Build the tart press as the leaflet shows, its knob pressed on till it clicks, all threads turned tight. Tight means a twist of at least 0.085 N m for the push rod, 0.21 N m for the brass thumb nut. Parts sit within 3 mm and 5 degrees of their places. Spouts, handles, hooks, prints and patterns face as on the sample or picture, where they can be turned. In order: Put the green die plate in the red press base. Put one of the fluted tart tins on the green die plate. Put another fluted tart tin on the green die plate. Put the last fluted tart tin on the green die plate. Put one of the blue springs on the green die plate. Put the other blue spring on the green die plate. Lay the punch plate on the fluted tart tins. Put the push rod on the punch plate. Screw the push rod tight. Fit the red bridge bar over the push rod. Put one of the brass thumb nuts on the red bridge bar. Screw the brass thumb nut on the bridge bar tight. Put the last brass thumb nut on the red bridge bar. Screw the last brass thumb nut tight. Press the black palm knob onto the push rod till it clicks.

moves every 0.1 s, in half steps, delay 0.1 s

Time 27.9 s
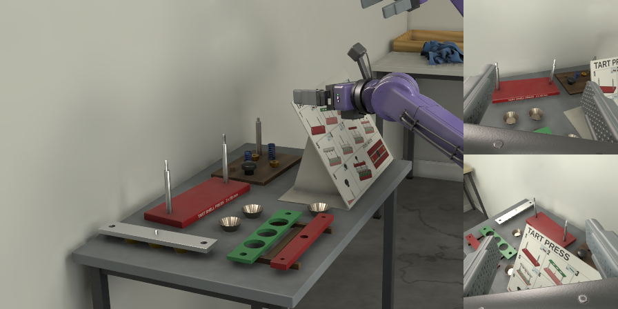C518 R587570741411532468463487592094e686606799 L540599638440514579580506560094e628622539

hold
R500496500 L500496500
R500486500e500486500 L500486500e500486500
R500470500e500470500 L500470500e500470500
R500456500e500456500 L500454500e500456500
R502442500e498446500 L502442500e498446500
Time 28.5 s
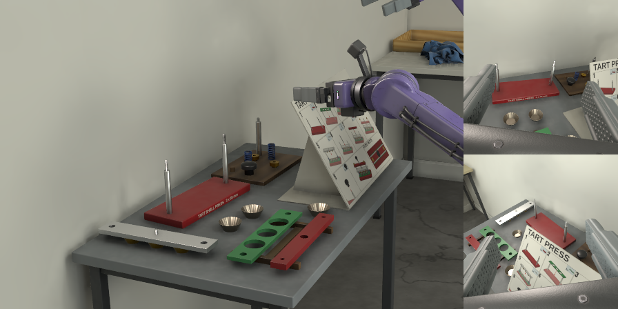C518 R587567741411532468463487592094e686604799 L540596638440514579580506560094e628620539

R502438500e496442500 L500438500e496444500
R500438500e496440500 L500438500e498442500
R498444500e498444500 L500444500e500444500
R500444500e500444500 L500444500e500444500
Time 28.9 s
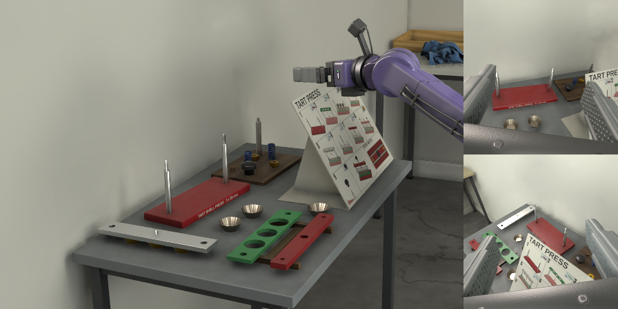C518 R587557741411532468463487592094e685594799 L540586638440514579580506560094e627610539

R500446500e500446500 L500446500e500446500
R502444500e500446500 L500444500e500446500
R500446500e500446500 L500446500e500446500
R500444500e500444500 L500446500e500446500
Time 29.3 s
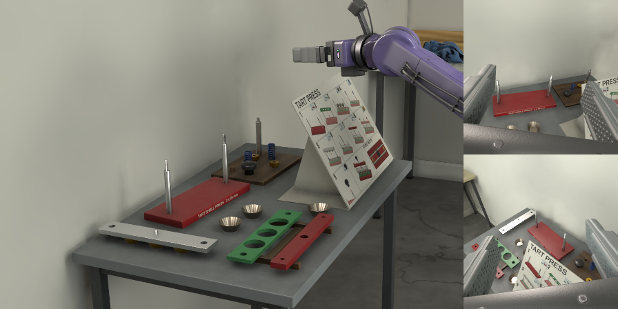C518 R587549741411532468463487592094e685585799 L540577638440514579580506560094e627600539

R500448500e502448500 L500448500e502448500
R500450500e502450500 L500452500e502448500
R500460500e506456499 L500458500e504452500
R500472500e506468497 L500472500e506464499
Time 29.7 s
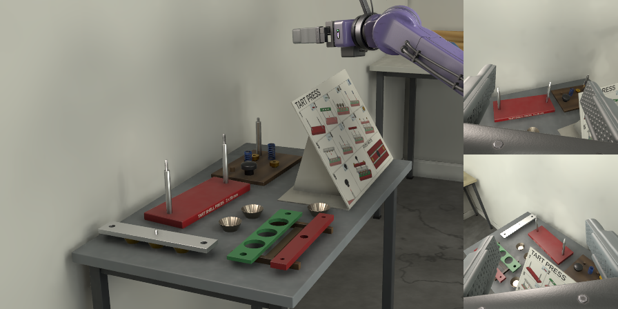C518 R587538741411532468463487592094e685575799 L540567638440514579580506560094e627591539

hold
hold
hold
L500498500
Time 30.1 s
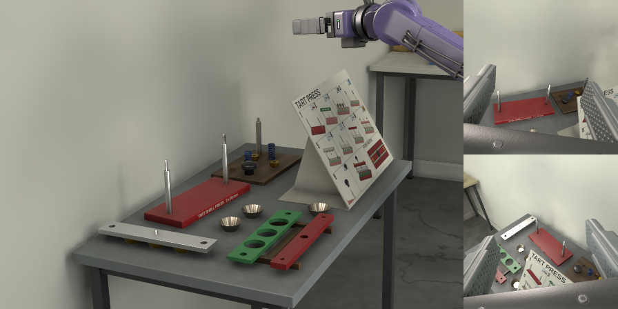C518 R587535741411532468463487592094e686571799 L540564638440514579580506560094e628586539

hold
hold
R485506493501498494500 L493514495495498494500
R467518485503496488500 L485534487491496489500
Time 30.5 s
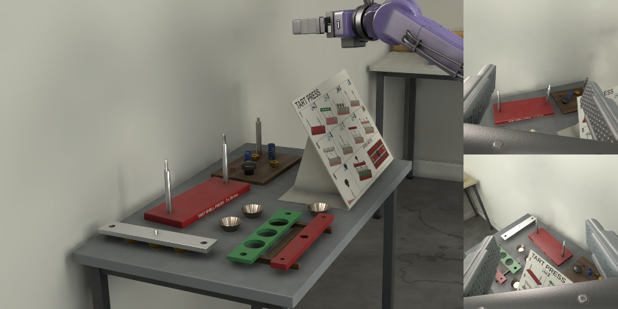C518 R587535741411532468463487592094e686571799 L540564638440514579580506560094e628586539

R441536473504492480500 L472562476484492481500
R422552463506490473500 L465584465480490476500
R415568451507490469500 L464600457475488470500
R417578443509488467500 L468606455473486468500
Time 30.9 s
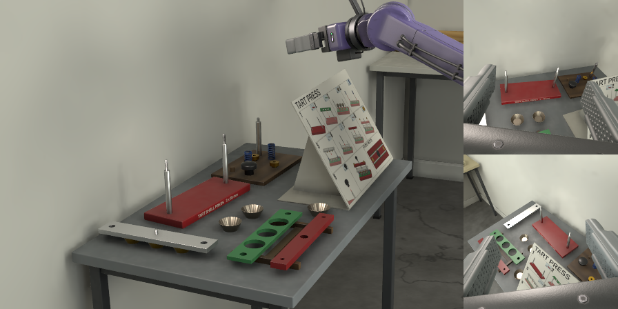C518 R577541736417544465457490590094e679564800 L536574634439528574577503563094e628585539

R424588438511488467500 L476608452473486466500
R432592438513488469500e400450485 L484608451473486466500
R442598435513488471500 L491606449471486466500
R450602432513488471500 L497604448471488466500
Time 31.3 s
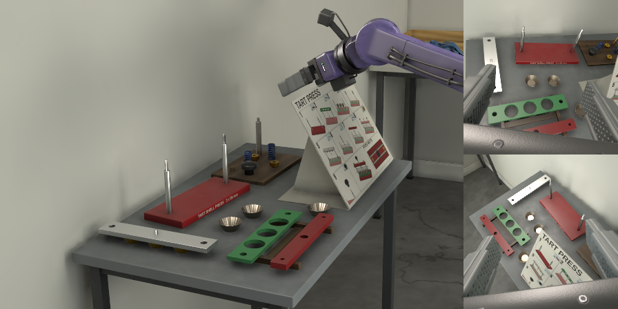C518 R564556726430561464449493586094e663553799 L531594626441551563572499569094e627583538

R458606431513486471500 L505602447471488466500
R468608429514486473500 L511600447471488466500
R478610428514486475500 L517596446469488467500
R488610427514486477500 L521592446469488469500
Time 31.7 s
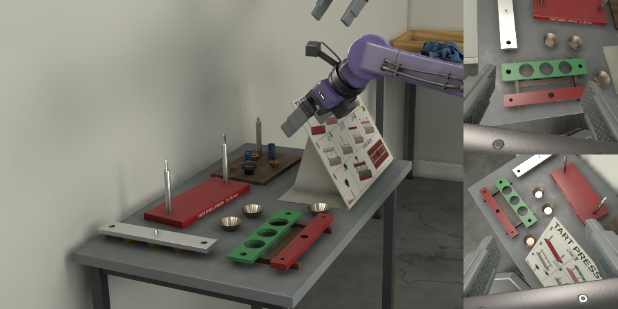C518 R557575714445575464441496581094e646547794 L532611616449572548567497575094e626580538

R496610428514484477500 L528586447471488468500
R504608427514484477500 L530578451473490470500
R510604431514484479500 L527560460478492476500
R517596436512484481500 L521544470482494483500
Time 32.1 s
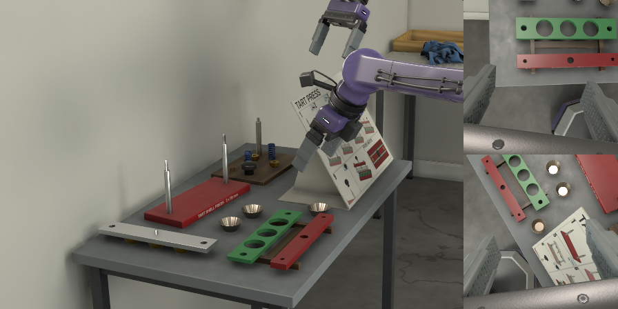C518 R556594701460585467433498575094e631546787 L537626607462587531561498579094e624578538

R518578448509486485500 L515524485489496491500
R517556462507490489500
R510532479
hold
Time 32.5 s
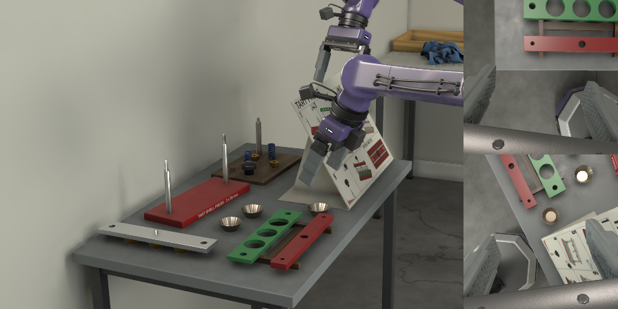C518 R558607693470590469428500569094e621547779 L539631604466591525559500581094e623578538

L500498500
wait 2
L500500500
hold
B506500502
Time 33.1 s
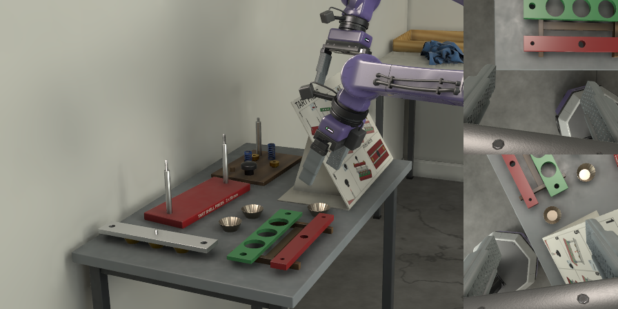C518 R559608692471591470428500569094e620547778 L539631604466591525559500581094e623577538

B517500505
B529500509
B540500512
B550501515
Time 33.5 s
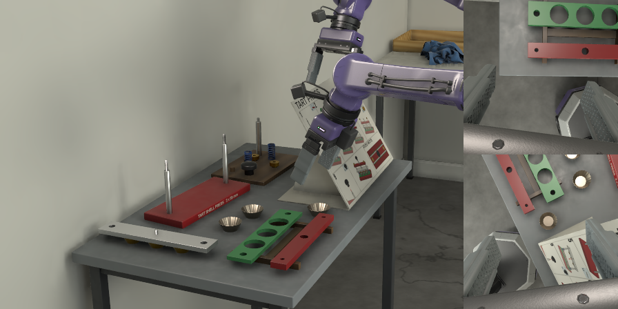C518 R551608692471590469426499568094e613547779 L533630604465590525558500582094e619578539

B558501518
B563501518
B566501518
B567501520
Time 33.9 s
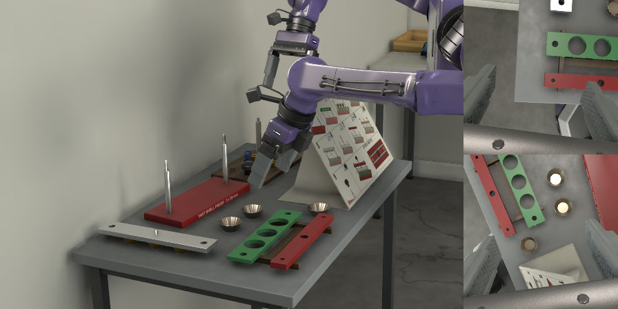C518 R525608691473591468423500564094e584547781 L511631603464591523554500584094e602578542

B566501520
B562501518
B556501516
B548501514
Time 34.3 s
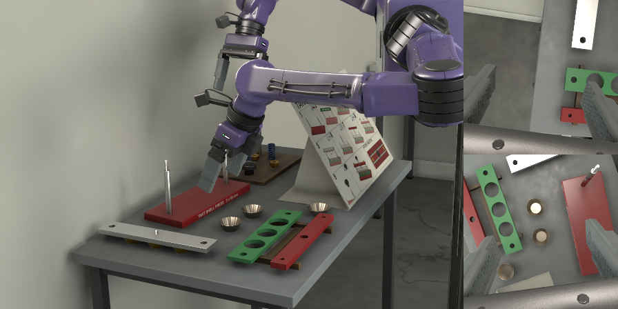C518 R496609688475591466420500559094e551547782 L487631599463591521549500587094e582577544

B538501511
B526500507
B514500503
hold
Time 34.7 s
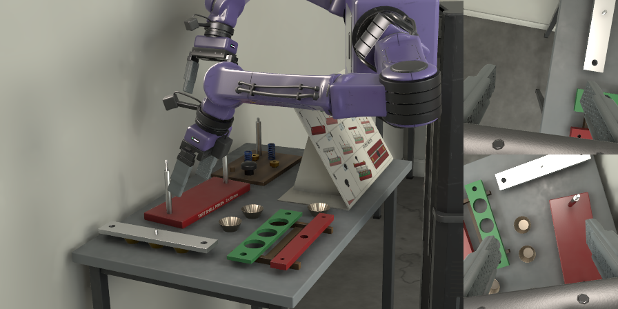C518 R481609686476591465418500557094e530547781 L475631597463591520546500589094e570577544

hold
hold
hold
hold
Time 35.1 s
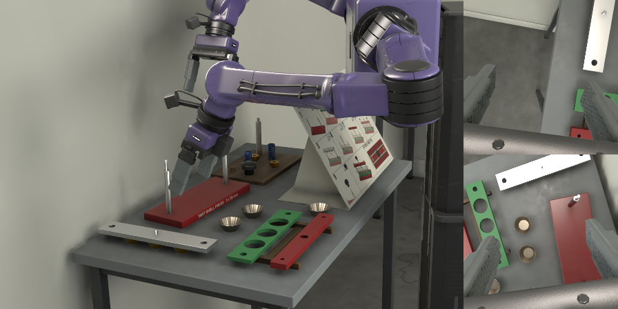C518 R482608686476591465418500557094e529547781 L476630597462590520546500589094e569577544

hold
hold
hold
E498502
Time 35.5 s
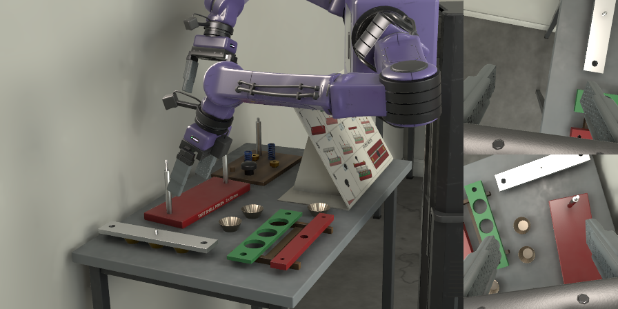C518 R481608686476591465418500557094e529547781 L475631597462591520546500589094e569578544

E485516
E466537
E452552
E457546
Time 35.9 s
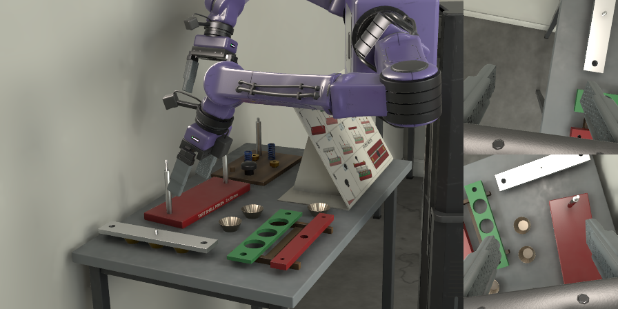C518 R481608686476591465418500557094e529547781 L475631597462591520546500589094e569578544

hold
hold
hold
hold
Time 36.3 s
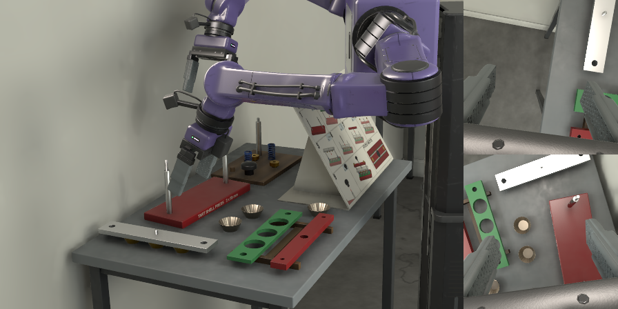C518 R482608686476591465418500557094e529547781 L476631597462591520546500589094e569578544

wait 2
R502502500
R507514493502500498500
R516530482506498497500
R528552468509496495500
R539570456511496492500
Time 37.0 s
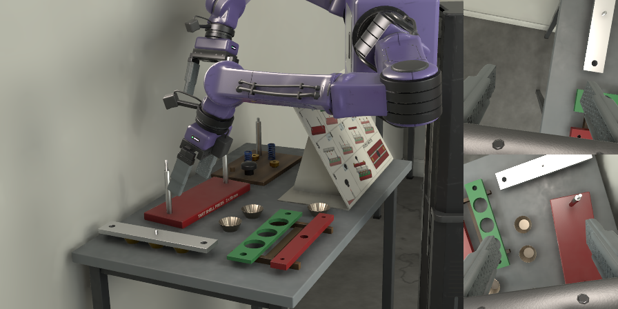C518 R483610685477591466418500557094e528547780 L476631597462591520546500589094e569578544

R548584449513494490500
R551590445515494490484
R555596442517494490500
R555596440517494490500
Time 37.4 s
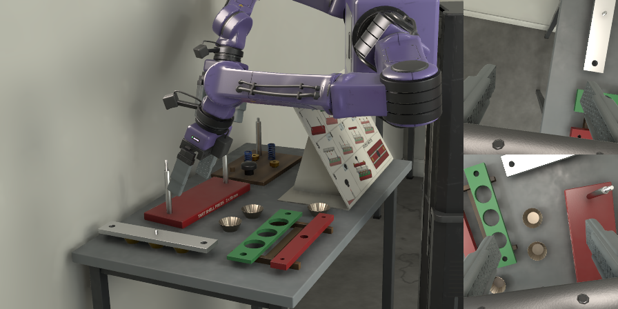C518 R490624677482595473416500554089e521549770 L475631597462591520546500589094e569577544

R555596440515494490500
R555596442515494490500
R555596442515494492500
R553596442515494492500
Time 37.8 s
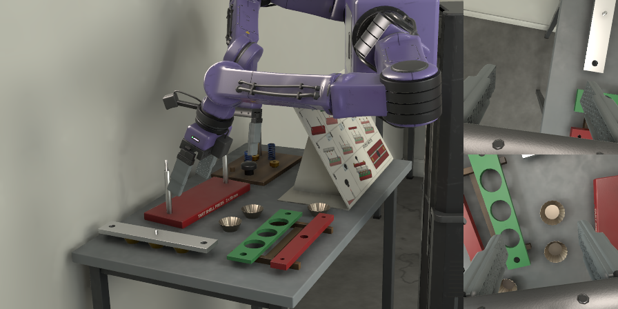C518 R499641667489598482414500551078e514555754 L475631597462591520546500589094e569577544

R553596442515494492500
R551596445517494490500
R548594451515494492500
R541588458513494492500
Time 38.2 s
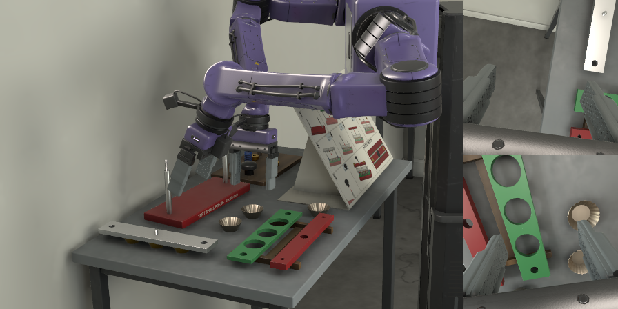C518 R507656658494599490412500548078e511565736 L475631597462591520546500589094e569577544

R530572470511494494500
R520552481
R509530493504498497500
R504514497
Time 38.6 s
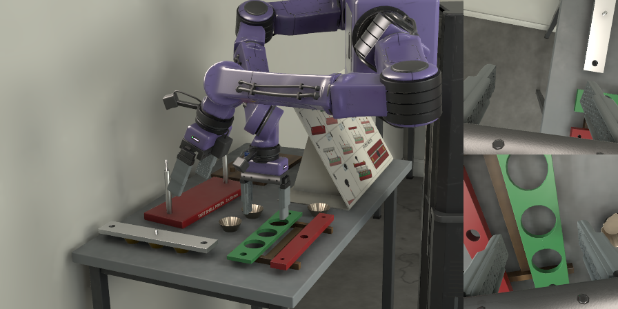C518 R514671651499600499411500545078e513574723 L475631597462591520546500589094e569577544

R500504500500500500500
hold
R500500500
hold
hold
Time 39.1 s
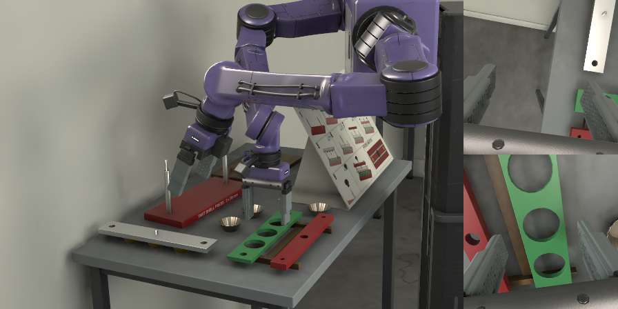C518 R515673650500600500411500545078e513575722 L475631597462591520546500589094e569577544

R498514500500500498500
R498528500
R498540500
R500542500500500502500
R500538500
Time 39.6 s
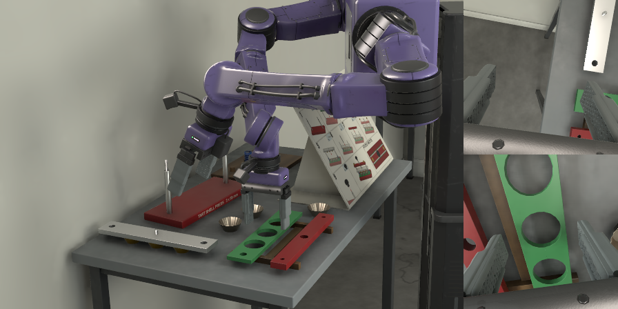C518 R515676650501600500411501545078e513578722 L475631597462591520546500589094e569578544

R500532502
R500518500
hold
R500502500
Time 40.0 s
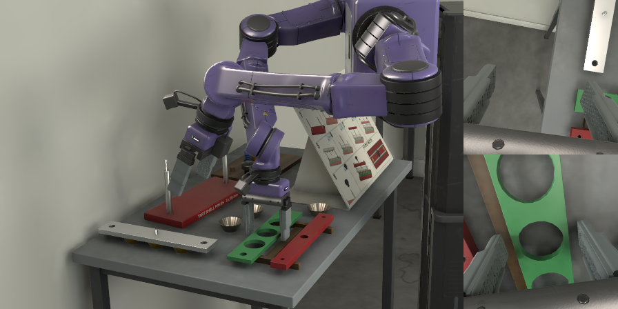C518 R514683650500600500411500545078e514582720 L475631597462591520546500589094e569578544

R500500502500500500460
R500500502500500500460
R500500502500500500460
R500500500500500500490
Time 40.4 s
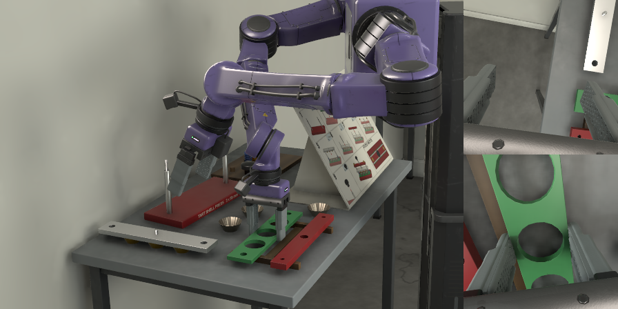C518 R515683650500600500411500545057e514582720 L475631597462591520546500589094e569578544

R500500500500500500490
R500500500500500500490
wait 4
R498484500
R494466503
R481442511500504500500
R466426521500506500500
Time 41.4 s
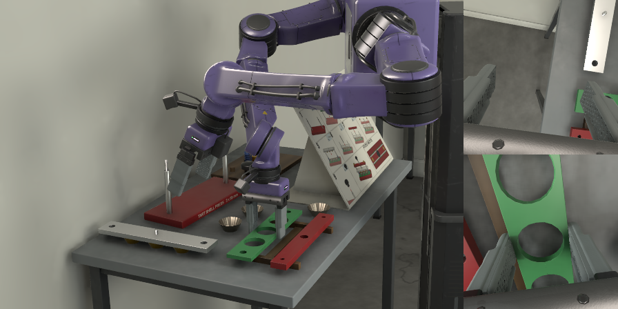C518 R514681650500600500411500545057e514580721 L475631597462591520546500589094e569578544

R450414531500508500500
R436408537500508500500
R427408542500508500500
R423408543500508500500
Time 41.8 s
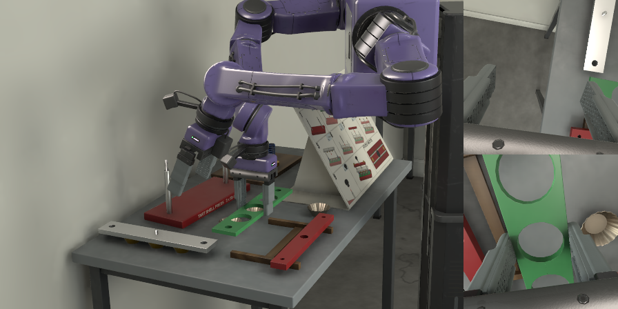C518 R508669654499600500412500548057e512571728 L475631597462591520546500589094e569578544

R421410545500508500500
R423414545500508500500
R427424542500508500500
R433438539502508500500
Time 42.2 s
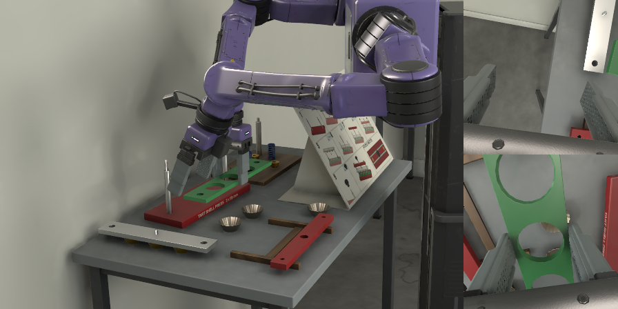C518 R493652662500600500415500552057e511562737 L475631597462591520546500589094e569578544

R447462529
R464484521
R481498511
R491502505
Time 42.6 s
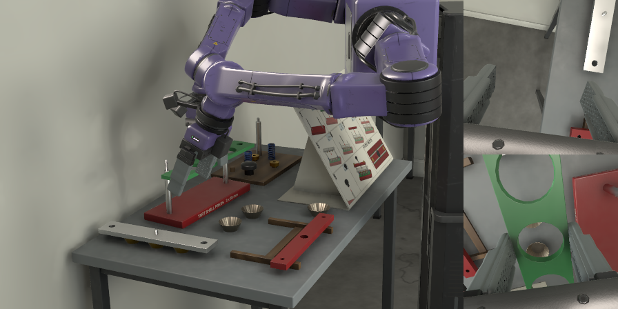C518 R483644668500600500417500555057e512558741 L475631597462591520546500589094e569578544

hold
hold
hold
R498498518498500498500
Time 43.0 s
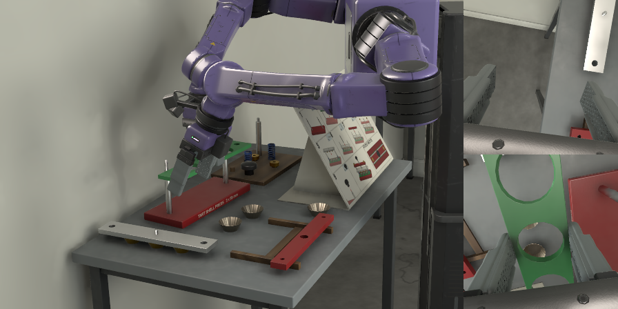C518 R482644669500600501417500555057e512559741 L475631597462591520546500589094e569578544

R493498541
R485498571
R480500591
R478500604500500502500
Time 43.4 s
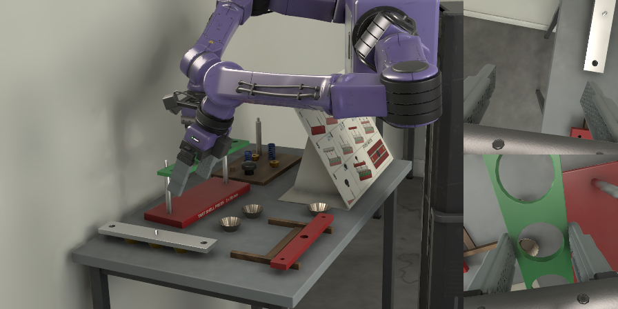C518 R480644676500600499417501555057e512558746 L475631597462591520546500589094e569578544

R478500608
R480498608
R480498608
R481502601
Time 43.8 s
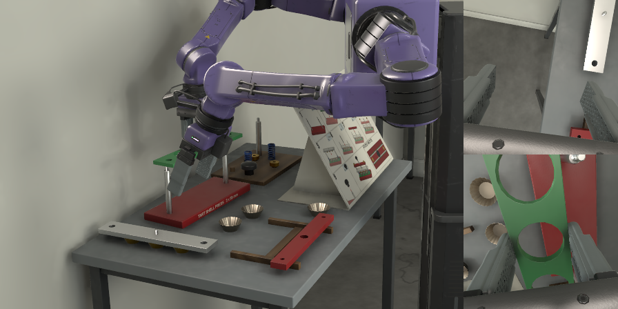C518 R476644695499600499417500555057e515557760 L475631597462591520546500589094e569578544

R482508589
R488520562
R493530537
R496540515
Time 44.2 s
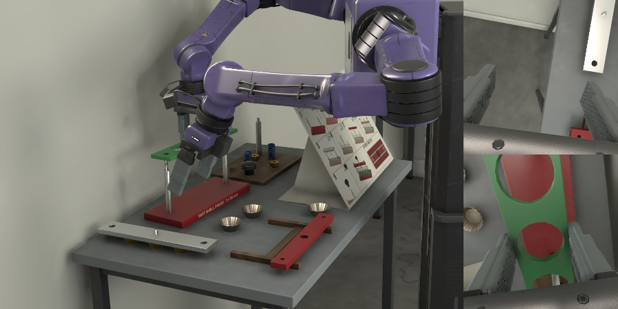C518 R474646709500600499417500555057e519557771 L475631597462591520546500589094e569578544

R499542504
R500536500
R500528500
R500516500
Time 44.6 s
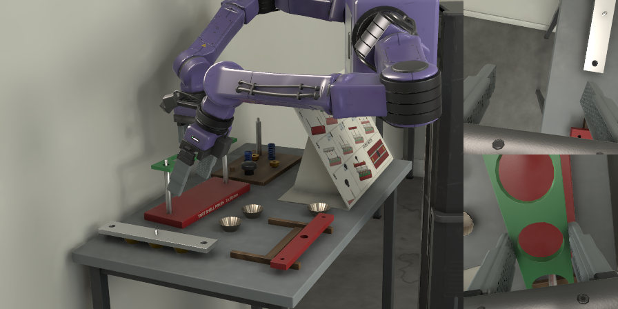C518 R473653710500600500417500555057e519560771 L475631597462591520546500589094e569578544

hold
R500504502
hold
hold
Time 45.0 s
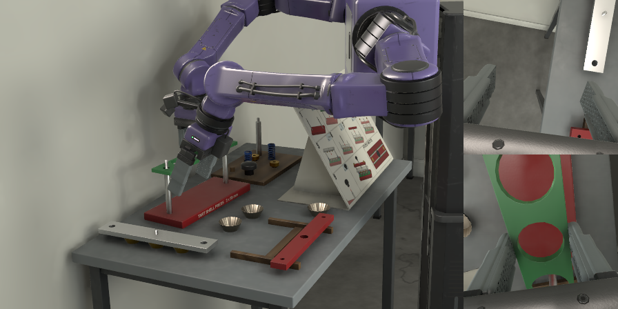C518 R473655710500600500417500555057e518561770 L475631597462591520546500589094e569577544

R500516500
R500536500
R500558500
R500570500
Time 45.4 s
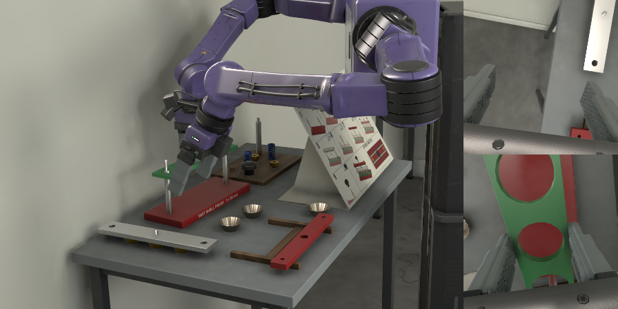C518 R474657710500600500417500555057e518563770 L476631597462591520546500589094e569578544

R500576500
R500576502
R500572502
R500566502
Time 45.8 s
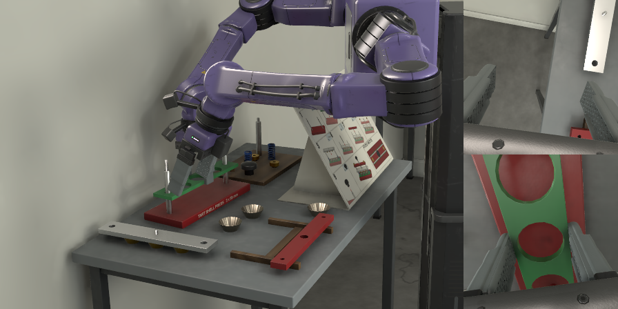C518 R473672710500600500417500555057e516570767 L475631597462591520546500589094e569578544

R500552500
R500538500500500500513
R500520500
hold
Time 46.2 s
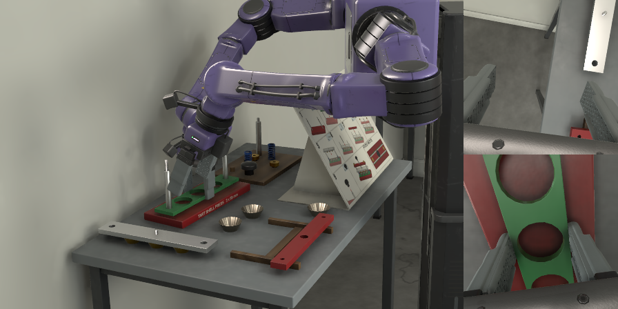C518 R473681710500600500417500555069e516577765 L475631597462591520546500589094e569578544

hold
hold
hold
R500484500 L510506517500508500500
R501468504 L525512535500520500500
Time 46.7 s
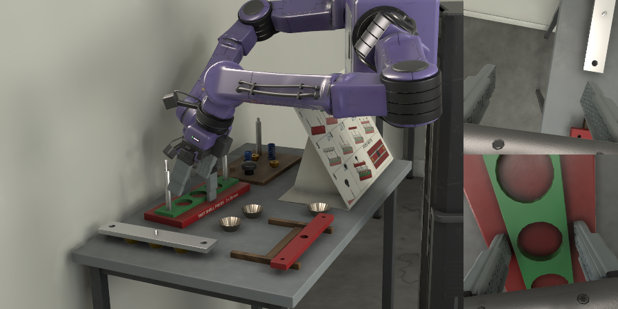C518 R474681710500600500417500555070e516577764 L475631597462591520546500589094e569577544

R508444515496504503500 L546522560500536500500
R516432532495510505500 L562530583500548502500
R530422555489516508500 L576538601500558502500
R540420571487522508504 L586542614502566502500
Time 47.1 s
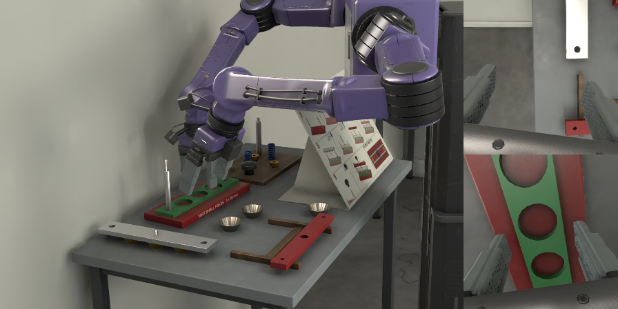C518 R475672713498600498419499558070e517572770 L483635608467590527564500577094e570578544

R547418578485524510500e582446612 L591542619502570500500
R551418580485526510500e598450610 L595544620502572500480
R553422578483526510500 L595546618502570500500
R557432579483528512500 L594546616502570500500
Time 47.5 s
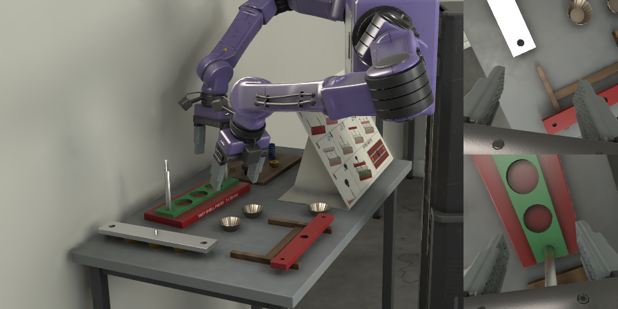C518 R483657727490599490428500569074e530562788 L499643628481590539590500544074e564575545

R558454585486530514500 L594546616502570500500
R559478593486532516500 L595544618502572500500
R556504603488534518500 L596546616502572498500
R553520608488536518500 L594546616502572498500e345490606
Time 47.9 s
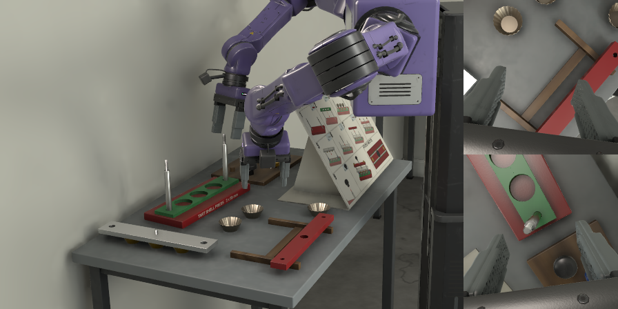C518 R493649742479596483441501581074e554562805 L515651649498590544600501503074e543566551

R546528605490534517500 L596546614502570500500e355510624
R541530597492532517500 L594546614504570499500
R531526579496524515500 L594546612504572499500
R522520560497518510500 L592550611504570497500
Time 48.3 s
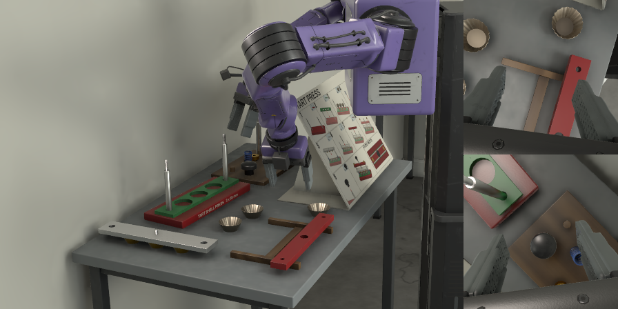C518 R501654760465592483459501591074e583574812 L532659668517590540592500461074e517565571

R513512535499510506500 L584550602502566500500
L573552589502558500500
L553546565502546500500
L534540544502534500500
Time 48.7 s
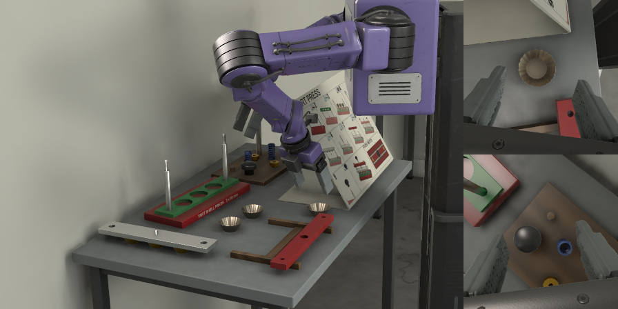C518 R503656766460590484464501593074e595579811 L546668685532589531570500429074e503572599

L517526522502520500500
hold
L500504502
hold
